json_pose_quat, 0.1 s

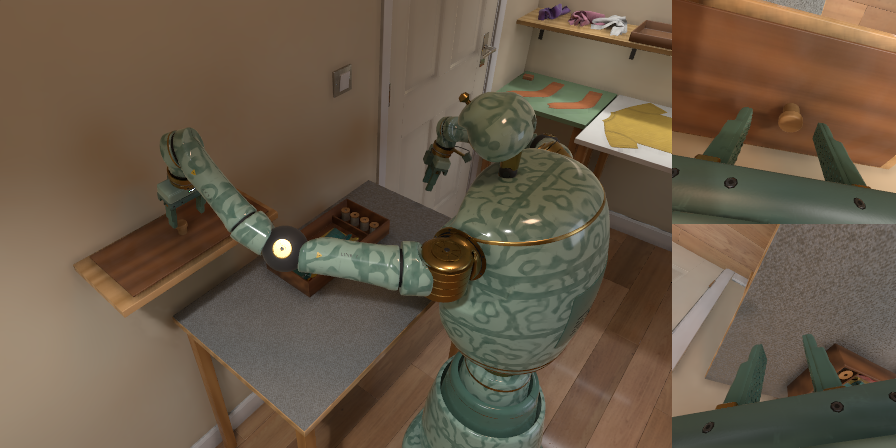R 476 -329 135, 19 18 -96, -71 70 -1, 39. L 641 456 390, 29 0 -96, 1 100 0, 64. Base. Camera -253 897 1106, 53 -56 -63, -74 -67 -3
{"right": {"position": [0.476, -0.329, 0.135], "rotation": [0.125, -0.381, 0.915, 0.049], "gripper": 0.039}, "left": {"position": [0.641, 0.456, 0.390], "rotation": [0.146, 0.005, 0.989, -0.001], "gripper": 0.064}, "base": [0.000, 0.000, 0.000]}

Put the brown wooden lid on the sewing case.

{"right": {"position": [0.476, -0.330, 0.135]}, "left": {"position": [0.645, 0.459, 0.389], "rotation": [0.150, 0.004, 0.989, 0.002]}}
